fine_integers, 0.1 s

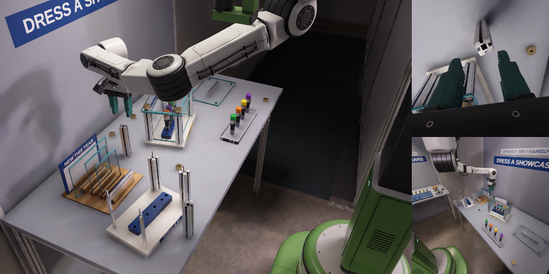R 833 136 206, 0 0 -100, 99 11 0, 44. Base. Camera 134 971 906, 32 -72 -61, -91 -42 1
83331,13604,20590,-20952,-23373,38,4386,0,0,0

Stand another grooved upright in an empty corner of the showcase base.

83376,13662,20259,-20717,-23630,-8,4386,3,-1,-1
